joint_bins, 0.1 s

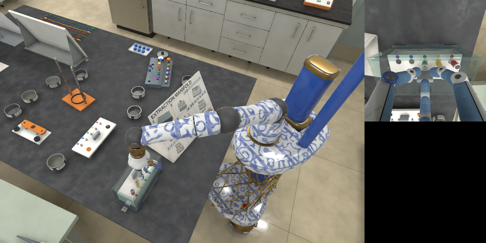R joints -5 62 -43 56 38 74 -31, 659 -142 960, 1 0 -100, 100 2 1, 19, tips 0 -18 146, 15 9 146, -15 8 146. Torso joints 576. Base. Camera 815 350 1924, -37 -51 -78, -83 55 4

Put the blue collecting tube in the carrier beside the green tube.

128 127 128 128 128 129 128 38 128 128 128 128 128 128 128 128 128 128 128 128 128
